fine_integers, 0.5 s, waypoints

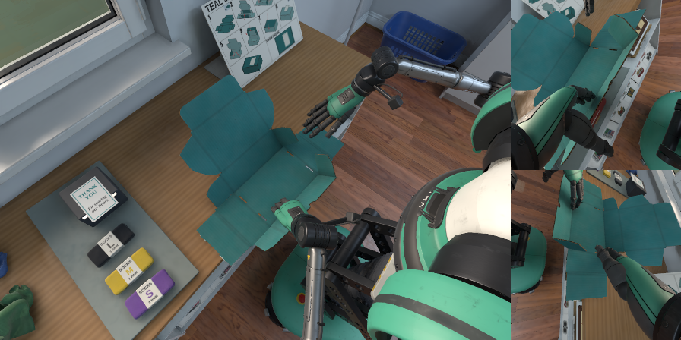R 354 -247 888, -13 -20 -97, 53 82 -24, 30, tips 56 104 74, 27 144 96, 4 154 102, -18 145 97, -40 123 85. L 279 74 811, -11 6 -99, -84 52 13, 96, tips 15 12 123, 21 -106 124, 4 -107 126, -13 -107 122, -28 -105 102. Base. Camera 248 317 1545, 27 -37 -89, -77 -64 3
35387,-24704,88774,-8623,-29308,3526,2986,5587,10397,7419,2718,14387,9645,399,15379,10164,-1763,14504,9729,-4010,12268,8525,27870,7414,81076,14913,-26791,-1632,9600,1495,1202,12294,2086,-10560,12388,412,-10672,12577,-1279,-10685,12177,-2840,-10482,10182,0,0,0

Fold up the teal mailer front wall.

38352,-18678,88216,-3823,-30332,5071,2986,5515,10446,7417,2708,14349,9695,406,15316,10204,-1767,14441,9778,-4010,12203,8587,27885,7421,81074,14909,-26784,-1628,9600,1502,1200,12295,2062,-10638,12396,444,-10664,12568,-1226,-10684,12204,-2840,-10482,10181,1,6,3
